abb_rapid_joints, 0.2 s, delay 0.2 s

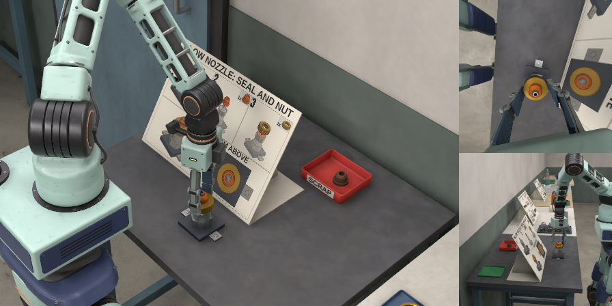R joints -45 54 -58 139 -96 -43 163, 333 -42 892, 0 0 -100, 89 45 -1, 57. Torso joints 451. Base. Camera -503 -1013 2111, 52 55 -65, 74 -67 3
MoveAbsJ [-45.4,53.7,-58.3,139.4,-95.7,-43.3,162.7], vmax, fine, tool0;
g_MoveTo 57.4;
Set_torso [450.8];
Set_base [0.0,0.0,0.0];

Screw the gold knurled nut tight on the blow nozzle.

MoveAbsJ [-45.3,53.6,-58.3,139.4,-95.5,-43.3,163.5], vmax, fine, tool0;
g_MoveTo 80.4;
Set_base [0.1,0.0,0.0];
